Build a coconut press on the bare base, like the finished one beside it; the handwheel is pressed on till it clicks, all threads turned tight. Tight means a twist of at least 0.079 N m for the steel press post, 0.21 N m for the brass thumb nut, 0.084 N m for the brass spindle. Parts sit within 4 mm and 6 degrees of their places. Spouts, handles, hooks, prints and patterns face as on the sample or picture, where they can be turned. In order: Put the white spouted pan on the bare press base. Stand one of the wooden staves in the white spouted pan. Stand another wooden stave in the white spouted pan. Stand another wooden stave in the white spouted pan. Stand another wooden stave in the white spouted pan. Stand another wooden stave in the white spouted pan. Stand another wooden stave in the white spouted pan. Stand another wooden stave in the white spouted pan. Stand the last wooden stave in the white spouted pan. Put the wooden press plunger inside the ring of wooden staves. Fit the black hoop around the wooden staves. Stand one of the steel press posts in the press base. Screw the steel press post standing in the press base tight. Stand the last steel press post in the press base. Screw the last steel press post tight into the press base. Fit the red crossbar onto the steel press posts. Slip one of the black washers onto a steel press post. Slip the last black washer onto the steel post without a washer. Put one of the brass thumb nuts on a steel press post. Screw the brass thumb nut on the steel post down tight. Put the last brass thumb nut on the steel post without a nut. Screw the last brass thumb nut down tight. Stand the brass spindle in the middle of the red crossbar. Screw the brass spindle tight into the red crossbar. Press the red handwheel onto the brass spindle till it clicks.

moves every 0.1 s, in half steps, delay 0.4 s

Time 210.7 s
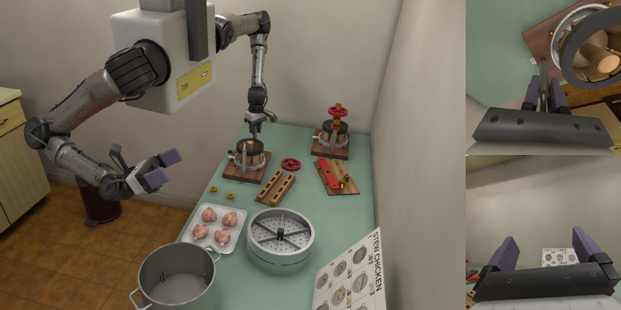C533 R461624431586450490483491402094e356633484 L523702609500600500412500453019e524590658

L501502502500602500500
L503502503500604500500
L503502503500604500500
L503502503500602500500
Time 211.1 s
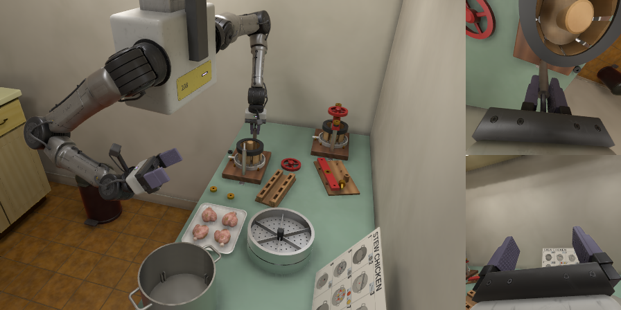C533 R461624431586450490483491402094e356633484 L523702609500600500404500528019e524590658

L503502503500602500500
L504502502500602500500
L504502502500602500500
L503502500500602500500
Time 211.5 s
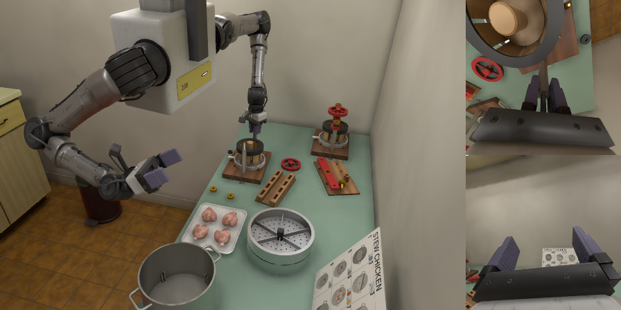C533 R461624431586451490483491402094e356633484 L523702609500600500451500587019e525590658

L503502500500602500500
L503502500500602500500
L503502500500602500500
L503502500500596500510
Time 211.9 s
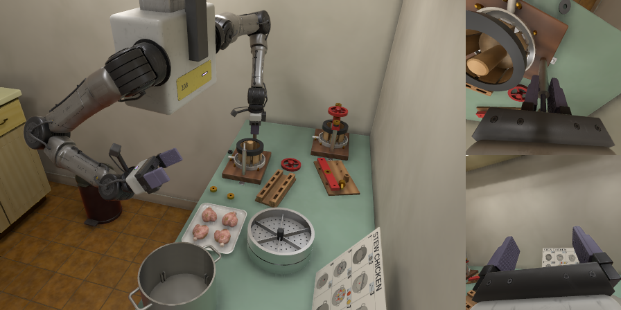C533 R461625431586451490483491402094e356633484 L523702610500600500527500596019e525590658

L502502499500564500509
L502502499500528500500
hold
hold
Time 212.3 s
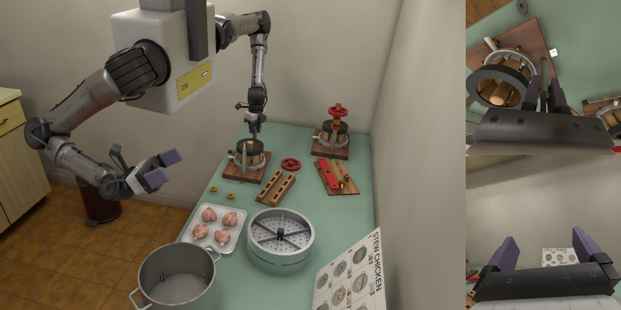C533 R461624431586450490483491402094e356633484 L523702610500600500585500552019e525590658

L500498500500500500500
hold
L500500500
hold
hold
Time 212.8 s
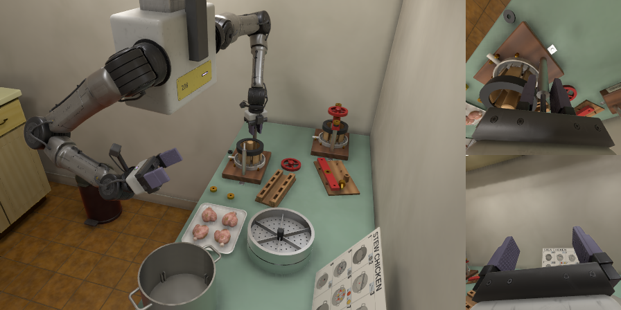C533 R461624431586450490483491402094e356633484 L523702610500600500591500541028e525590658

L500500500500458500500
L500500500500414500500
L500500500500398500500
L501500502500398500500
L500500500500398500500
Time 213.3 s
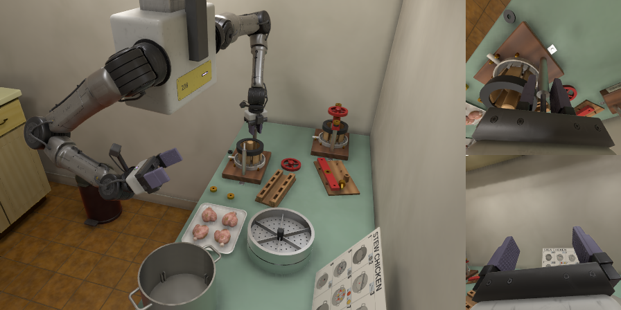C533 R461624431586450490483491402094e356633484 L523702610500600500585500552028e525590658

L500500500500398500500
L500500500500398500500
L500500500502398499500
L500500500502398499500
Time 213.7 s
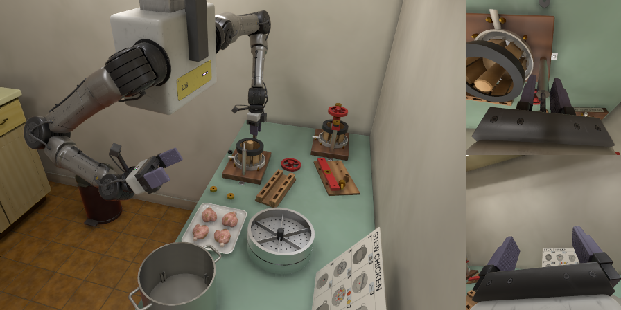C533 R461624431586450490483491402094e356633484 L523702610500600500525500597028e525590658

L500500500500398500500
L500500500498396501500
L500500500500398500500
L500500500500398500500
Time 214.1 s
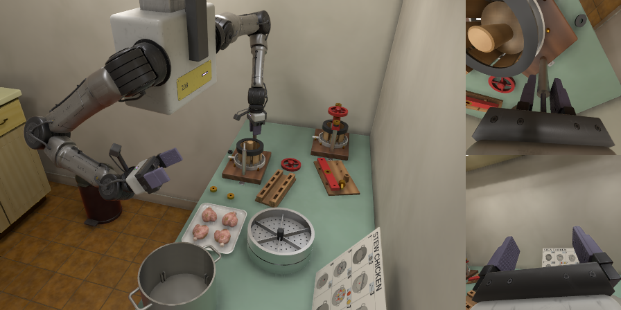C533 R461624431586450490483491402094e356633484 L523702610500600500450500587028e524590658

L500500500500398500500
L500500500500398500500
L500500500500398500500
L500500500500398500500
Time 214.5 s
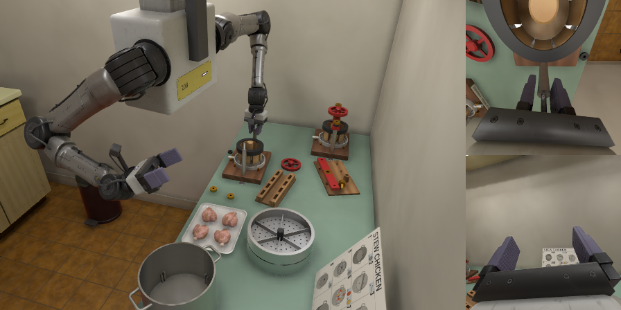C533 R461624431586450490483491402094e356633484 L523702609500600500403500526028e524590658

L500500500500398500500
L500500500500398500500
L500500500500398500500
L500500500500396500500
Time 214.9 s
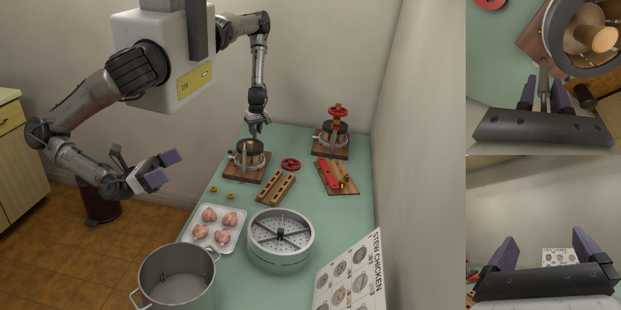C533 R461624431586450490483491402094e356633484 L523702610500600500413500452028e524590658

L500500500500404500473
L500500500500438500500
L500500500500472500500
hold
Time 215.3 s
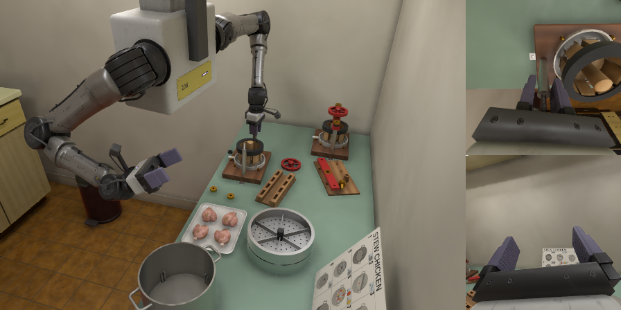C533 R461624431586450490483491402094e356633484 L523702610500600500472500404028e524590658

hold
hold
hold
L500500500500546500500
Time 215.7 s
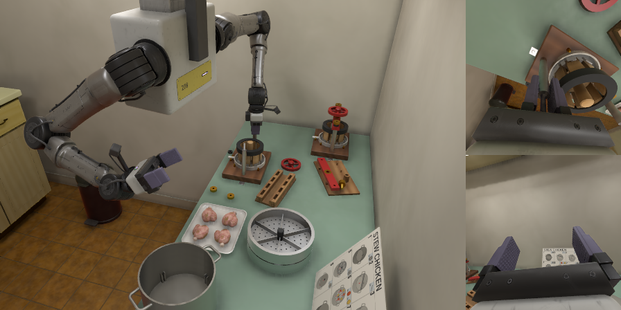C533 R461624431586450490483491402094e356633484 L524702609500600500502500400019e524590658

L500500500500592500500
L498500501500608500500
L498500501500604500500
L500500500500578500500
L500500500500470500500
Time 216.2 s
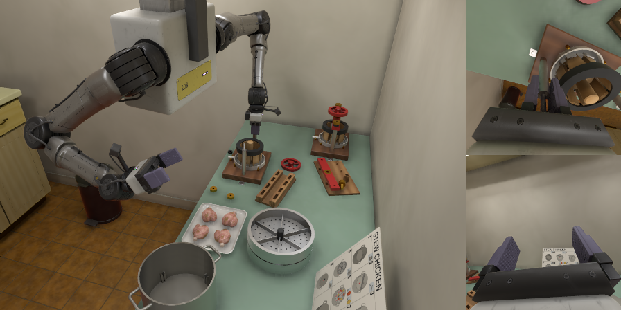C533 R461624431586450490483491402094e356633484 L524702609500600500468500405019e524590658

hold
hold
hold
hold
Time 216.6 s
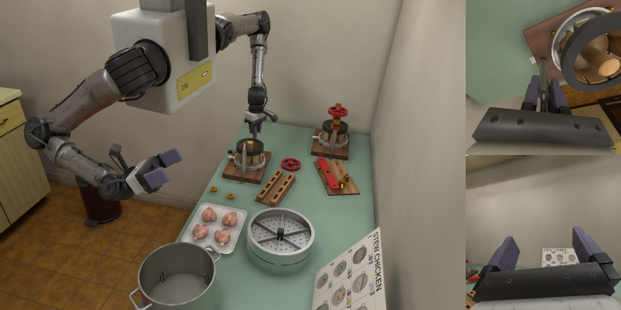C533 R461624431586450490483491402094e356633484 L523702609500600500438500421019e524590658

L500500500500518500500
L500500500500534500500
L500500500500534500500
L500500500500526500500
L500500500500518500500
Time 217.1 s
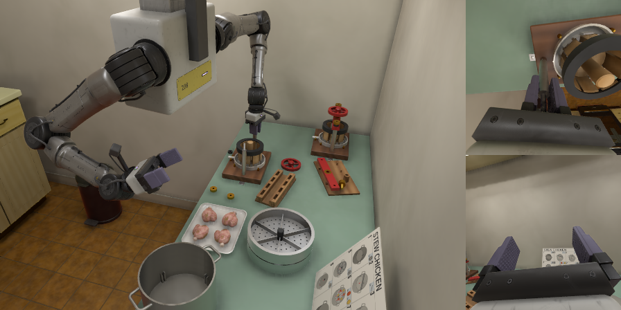C533 R461624431586450490483491402094e356633484 L523702609500600500444500417019e524590658

L500500500500512500500
hold
hold
L500500500500502500510
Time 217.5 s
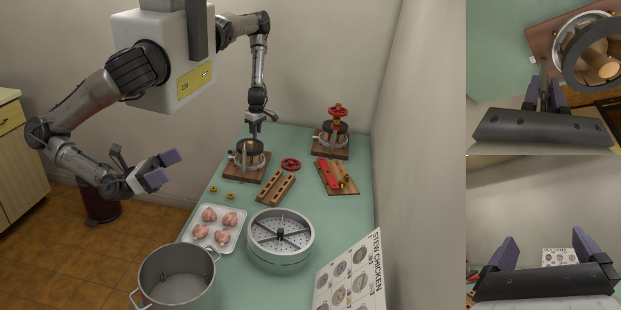C533 R461624431586450490483491402094e356633484 L523702609500600500427500432019e524590658

L500500500500502500509
hold
hold
hold
hold
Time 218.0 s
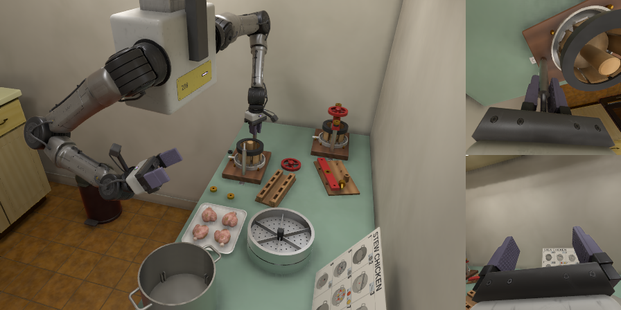C533 R461624431586450490483491402094e356633484 L523702609500600500425500434019e524590658

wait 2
L500478500
L500452500500500500525
L501424502
L506414498500502500500
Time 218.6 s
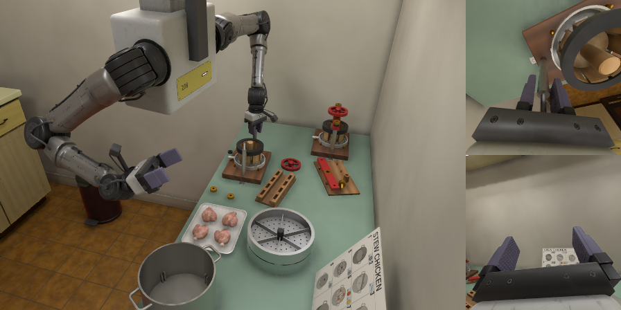C533 R461624431586450490483491402094e356633484 L523702609500600500425500434028e524590658

L537438484500510500500
L573474468500518500500
L589502459500520500500
L594514458500522500500
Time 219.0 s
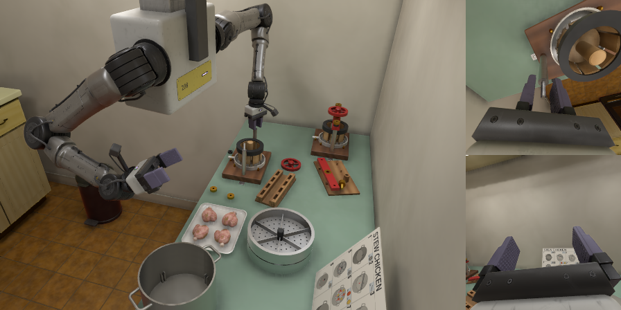C533 R461624431586450490483491402094e356633484 L523690609500600500425500434037e528575657

L594522458500522500500
L595526457500524500500
L592528457500524500500
L591530458500522500500
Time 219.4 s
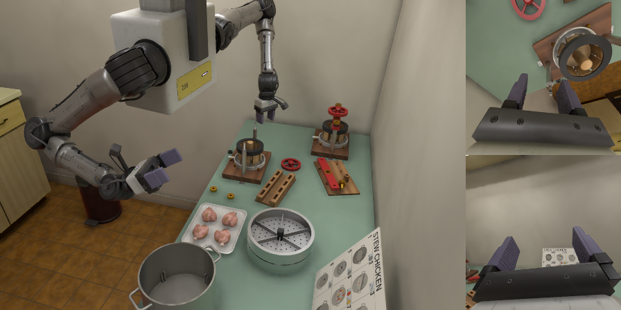C533 R461624431586450490483491402094e356633484 L539685603500600500417500445053e528580657

L591534461500522500500
L591538461500522497500
L588542461500522497500
L586544462502520499500
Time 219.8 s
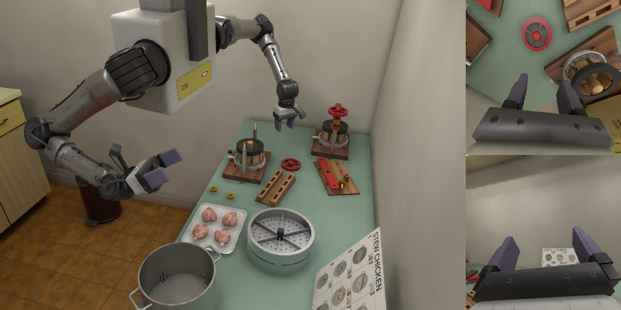C533 R461624431586450490483491402094e356633484 L560691593499600500408499460053e527604653

L585548463502520499500
L583556465500520497500
L576566468500518497500
L566570472502516499500
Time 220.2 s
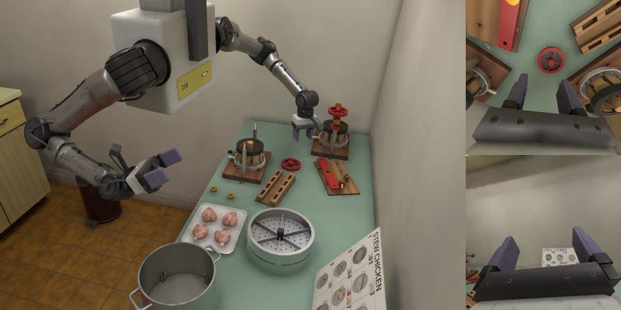C533 R461624431586450490483491402094e356633484 L579699585499600500403499476053e532623641

L547570481502512499500
L528564489500508497500
L510542499
hold
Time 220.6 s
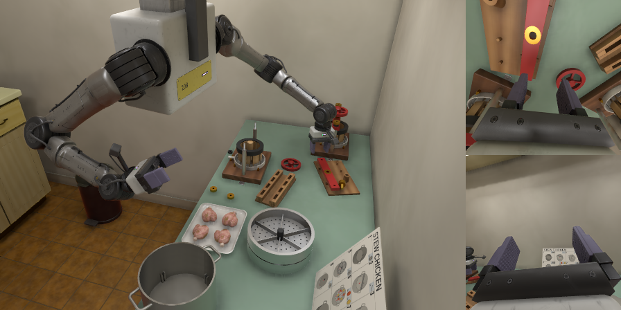C533 R461624431586450490483491402094e356633484 L596712577499600499401499489053e539636623

hold
hold
hold
hold
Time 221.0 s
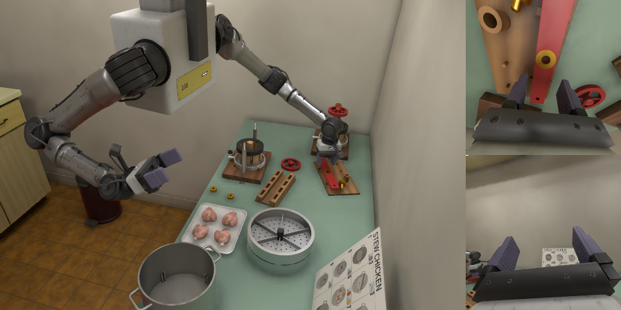C533 R461624431586450490483491402094e356633484 L602723574499600499400499494053e541640615

L503516503
L503532503503500500500
L500534500
L500524500
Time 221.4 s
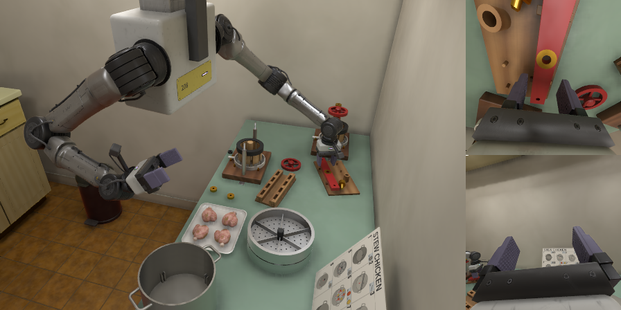C533 R461624431586450490483491402094e356633484 L602723575500600500400500494053e541640616

L500512503
L501504502
hold
L500500500499500498460
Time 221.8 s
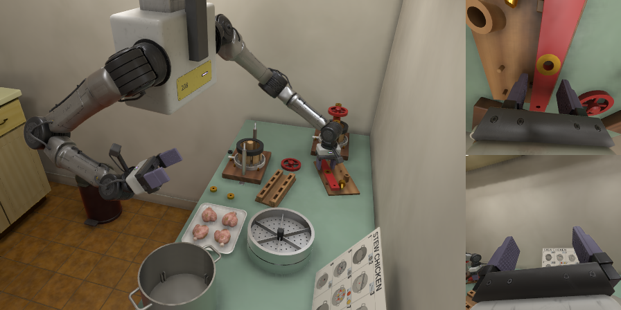C533 R461624431586450490483491402094e356633484 L602729575500600501400500494053e541643611

L498500501500500500460
L498500501500498500460
hold
L500500500500500500460
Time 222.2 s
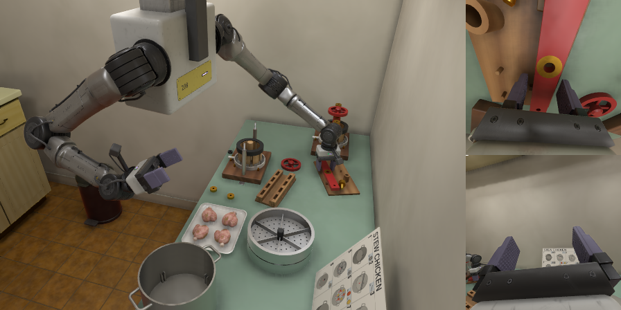C533 R461624431586450490483491402094e356633484 L602730575500600500400500494053e541643611

L500500500500502500465
hold
hold
hold
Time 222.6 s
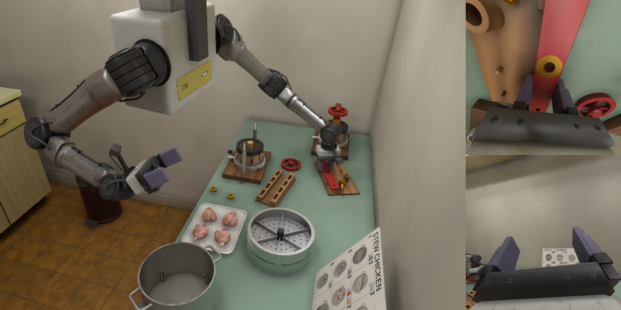C533 R461624431586450490483491402094e356633484 L602730575500600500400500494034e541643611

hold
L500480500
L500456500
L503426500
L503402500
L503394500
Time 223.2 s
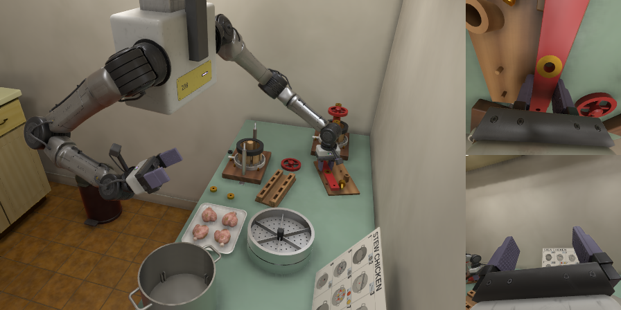C533 R461624431586450490483491402094e356633484 L602729575500600501400500494034e541642612

L503402500
L500424497
L502448499
L502474499
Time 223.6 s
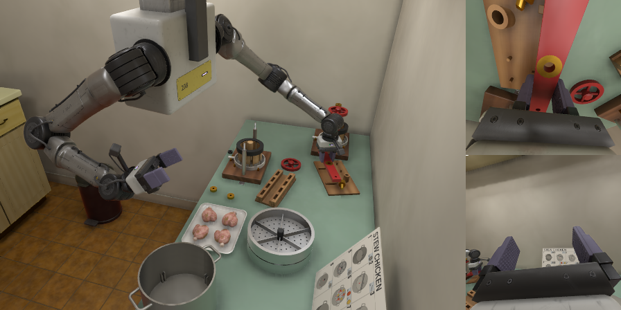C533 R461624431586450490484491402094e356633484 L602712575501600501400501494034e541634622

hold
hold
hold
hold
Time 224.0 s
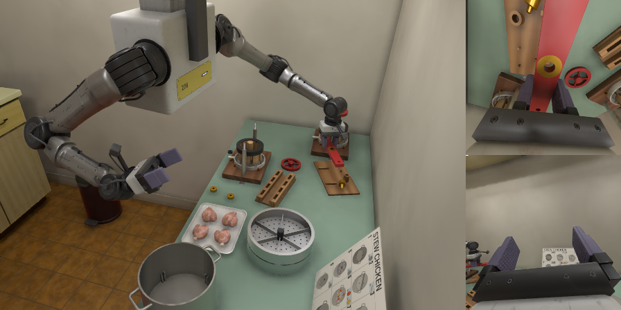C533 R461624431586451490484491402094e356633484 L602698575500600501400500494034e542630626

L500498500 B500498506
B501494517
B502489530
B502484542
B502480552
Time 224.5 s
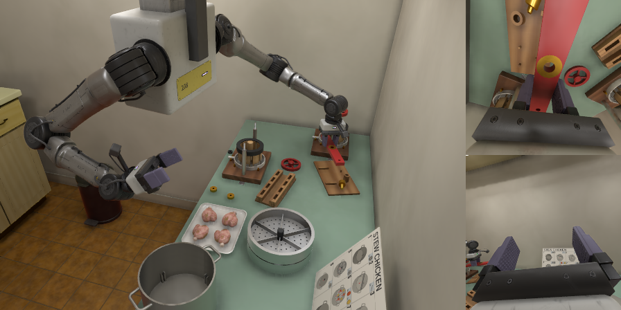C533 R461624431586450490484491402094e356633483 L602698575500600501400500494034e542630627

B502477560
B501475567
B499473572
B498471575
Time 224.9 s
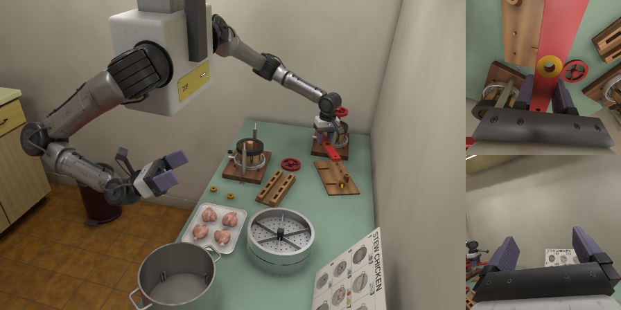C533 R469624428587450499494491401094e360633466 L594697586500600501401500484034e527630631

B497470577
B495471575
B493473572
B492476567
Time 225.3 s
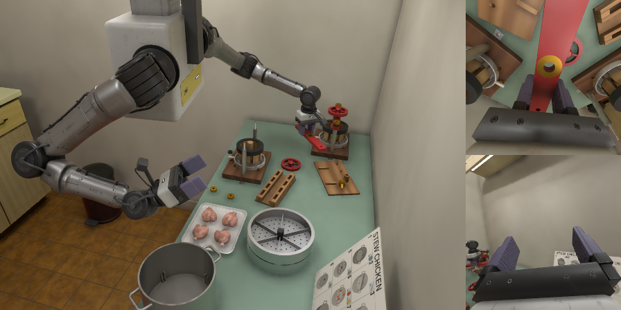C533 R484625424585450517514491401094e370633437 L574697604500600501407500464034e498629634

B493479560
B493483550
B493487540
B495491530
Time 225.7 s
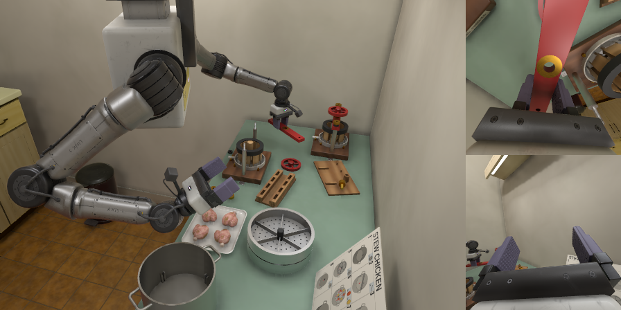C533 R499624423579450536536491407094e384633411 L546698619500600501417500444034e465629632

B497495518
hold
hold
hold
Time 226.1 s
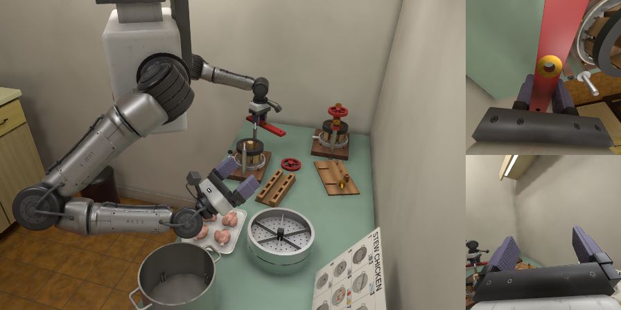C533 R507625425573450547549491414094e393633398 L525698626500600501426500432034e445630627

hold
hold
L500474500
L502448499500502500500
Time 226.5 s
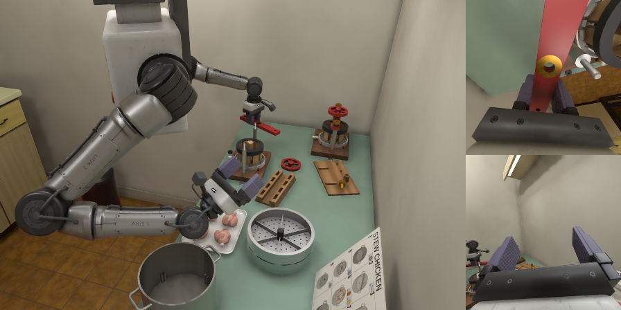C533 R508624426572450548551491415094e394633397 L522698627500600501428500431034e444630627

L501434492500510500500
L499436480499522498500
L496452469499530498500
L495470464500534500500
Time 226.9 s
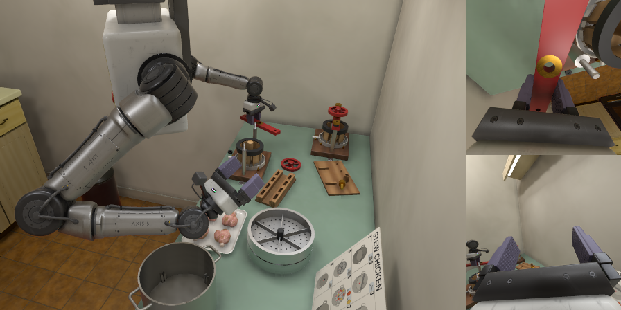C533 R508624425572451548551491415094e394633397 L522694626500600501427500431034e443627628

L497484460498538501500
L498488462498538501500
L497492463499536498500
L497494463499536498500
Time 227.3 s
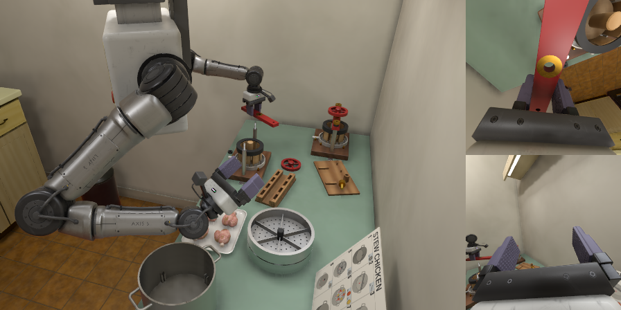C533 R508625426572450548551491415094e394633397 L522682621500600501416501445034e442623631

L496496461498538501500
L498498462498538501500
L497500463499538498500
L496502461499536498500
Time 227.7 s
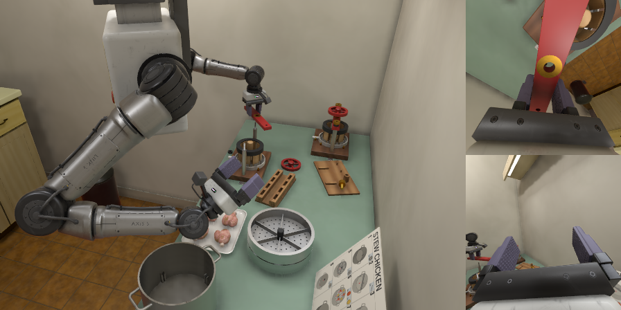C533 R508624426572450548551491415094e394633397 L521680613500600501404501472034e442623631

L496506461498536501500
L498512462498536501500
L499520469497530500500
L497524476497522500500
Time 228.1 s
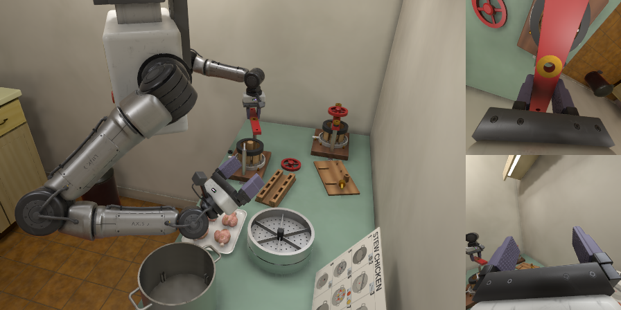C533 R508624426572450548551491415094e394633397 L520680604500600501400500500034e443624630

L498516489500512500500
hold
L500498500
hold
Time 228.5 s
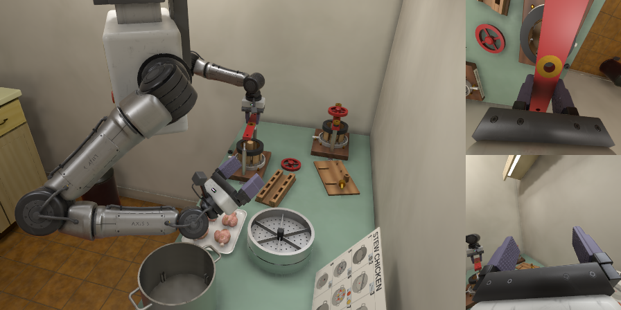C533 R508624425572450548551491415094e394633397 L519684597500600500403500525034e445626629

hold
L501502502
L501506502
L501510502
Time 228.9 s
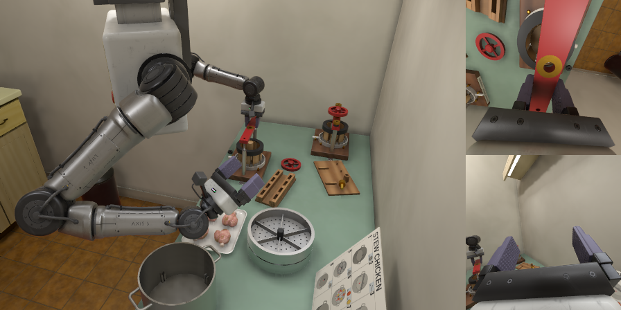C533 R508624426572450548551491415094e394633397 L519686596500600500404500528034e445627628

L500510500
L500508500
L500508500
L500510500
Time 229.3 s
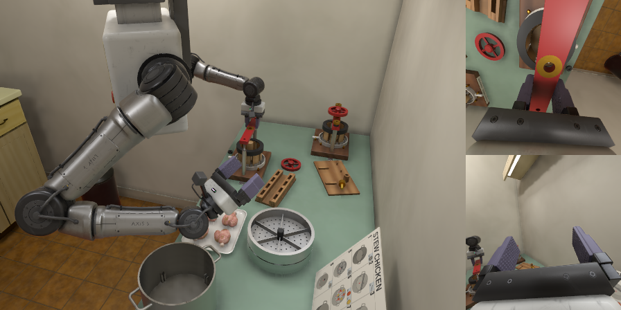C533 R508624426572450548551491415094e394633397 L519687596500600500404500528034e445627628

L500510500
L500510500
L500510500
L500510500
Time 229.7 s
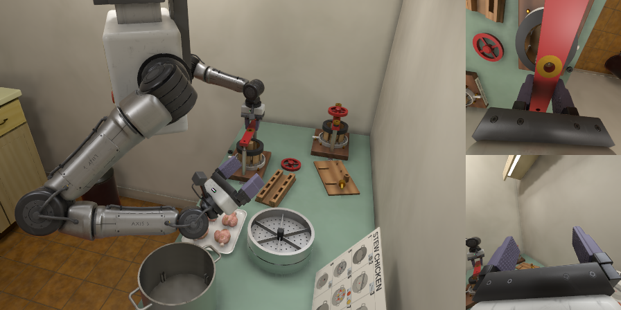C533 R508624426572450548551491415094e394633397 L519690596500600500404500528034e445628627

L500508500
L500508500
L500510500
L502510499
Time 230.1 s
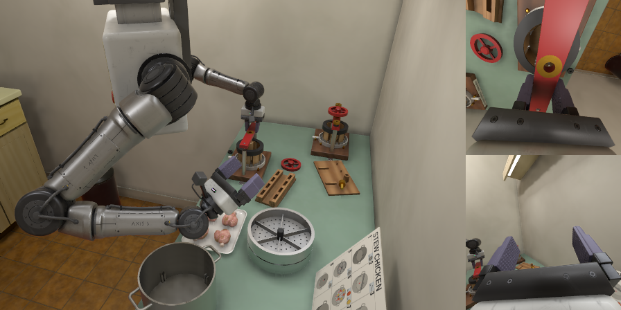C533 R508624426572450548551491415094e394633397 L519692596500600500404500528034e446629627

L502510499
L500508500
L498506501
hold
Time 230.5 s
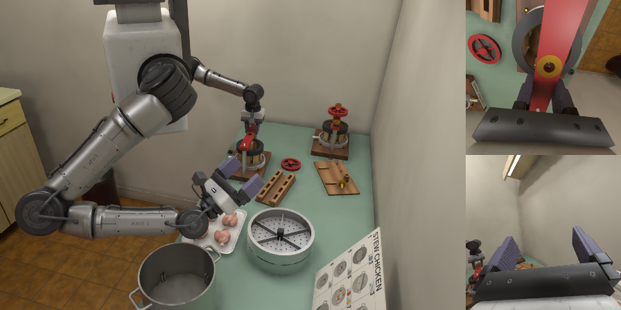C533 R508624426572450548551491415094e394633397 L519695596500600500404500528034e446630626

hold
L500498500
hold
hold
